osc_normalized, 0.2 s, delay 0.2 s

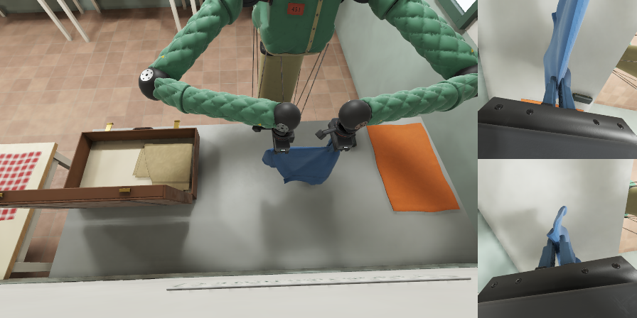R 696 -144 1136, 0 0 -100, -100 -2 0, 10. L 692 62 1137, -1 1 -100, -100 -2 1, 7. Base. Camera 1096 -283 1894, -44 -1 -90, 2 100 -2

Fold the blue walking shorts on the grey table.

[-0.008, -0.175, -0.076, 0.000, 0.002, 0.024, 0.91, -0.029, -0.180, -0.083, -0.013, 0.000, 0.025, 0.88, 0.000, 0.000, 0.000]
